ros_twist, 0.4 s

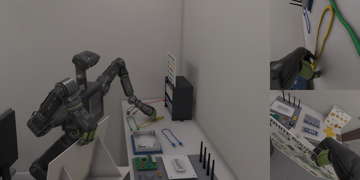R 319 -591 374, -27 1 -96, 96 0 -27, 0, tips 15 36 124, 20 49 125, 4 49 123, -12 46 122, -28 48 109. L 366 469 12, 43 56 -71, -80 61 0, 28, tips 14 -17 125, 15 -75 125, 6 -44 74, -10 -40 66, -22 -39 59. Base. Camera 789 -1472 905, -27 91 -32, 96 28 -2

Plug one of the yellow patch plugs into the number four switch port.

right_twist: {linear: {x: -0.001, y: 0.000, z: 0.000}, angular: {x: 0.00, y: 0.00, z: 0.00}}
right_gripper: {position: 0.000}
right_thumb: {thumb_x: 0.000, thumb_y: 0.000, thumb_z: 0.000}
right_index: {index_x: 0.000, index_y: 0.000, index_z: 0.000}
right_middle: {middle_x: 0.000, middle_y: 0.000, middle_z: 0.000}
right_ring: {ring_x: 0.000, ring_y: 0.000, ring_z: 0.000}
right_little: {little_x: 0.000, little_y: 0.000, little_z: 0.000}
left_twist: {linear: {x: 0.047, y: -0.035, z: 0.002}, angular: {x: 0.01, y: 0.01, z: 0.00}}
left_gripper: {position: 0.027}
left_thumb: {thumb_x: 0.000, thumb_y: 0.000, thumb_z: 0.000}
left_index: {index_x: 0.000, index_y: 0.000, index_z: 0.000}
left_middle: {middle_x: 0.000, middle_y: 0.000, middle_z: 0.000}
left_ring: {ring_x: 0.000, ring_y: 0.000, ring_z: 0.000}
left_little: {little_x: 0.000, little_y: 0.000, little_z: 0.000}
cmd_vel: {linear: {x: 0.000, y: 0.000}, angular: {z: 0.000}}
